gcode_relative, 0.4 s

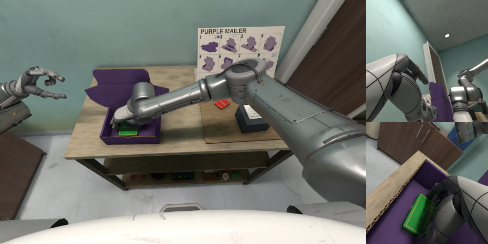R 518 228 839, 0 0 -100, 3 100 0, 80, tips 11 3 134, 25 98 135, 7 99 135, -11 98 131. L 564 414 1062, -12 -93 -34, -32 36 -88, 34, tips 13 -16 134, 16 -85 136, 6 -47 81, -11 -43 72. Base. Head -3 56. Camera 127 0 1470, 55 -3 -83, -5 -100 0

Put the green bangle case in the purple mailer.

T1 G91 G1 X0.6 Y0.0 Z-0.3 A0.0 B0.0 C0.0 S84.1
T1 M100 (thumb) 1.6 -28.9 0.6
T1 M100 (index) 1.4 21.0 0.0
T1 M100 (middle) -0.4 5.6 -0.6
T1 M100 (ring) 0.2 8.5 -0.2
